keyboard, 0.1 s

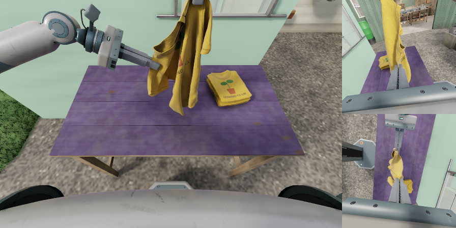R 63 141 406, 1 99 12, 0 -12 99, 2. L -52 327 400, 88 48 5, 3 5 -100, 3. Base. Head 0 58. Camera 651, 0 85 53, 100 0 0

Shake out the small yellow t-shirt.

R> a1 f2 s1 i1 x2 L> a12 r6 i1 j3 x3
